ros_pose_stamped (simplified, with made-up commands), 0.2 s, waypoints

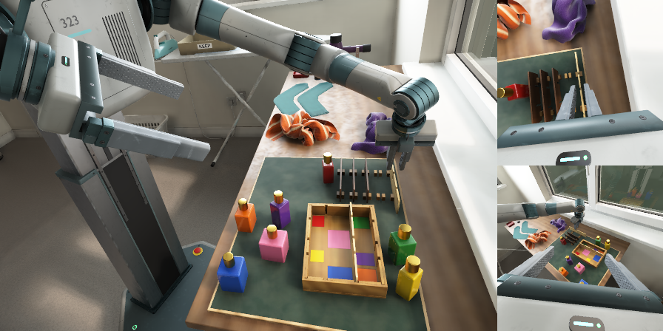R 475 -161 459, 36 71 -60, 74 -61 -28, 128. L 697 341 89, -10 36 -93, 96 27 0, 20. Camera 775 -442 636, -49 67 -56, 85 50 -15
right_pose: {position: {x: 0.4748, y: -0.1613, z: 0.4590}, orientation: {x: -0.834, y: -0.326, z: -0.333, w: 0.295}}
right_gripper: {position: 0.1280}
left_pose: {position: {x: 0.6973, y: 0.3408, z: 0.0885}, orientation: {x: -0.592, y: -0.783, z: -0.116, w: 0.154}}
left_gripper: {position: 0.0202}

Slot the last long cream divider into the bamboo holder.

right_pose: {position: {x: 0.4748, y: -0.1610, z: 0.4590}, orientation: {x: -0.834, y: -0.326, z: -0.334, w: 0.294}}
left_pose: {position: {x: 0.6974, y: 0.3413, z: 0.0856}, orientation: {x: -0.590, y: -0.784, z: -0.117, w: 0.154}}
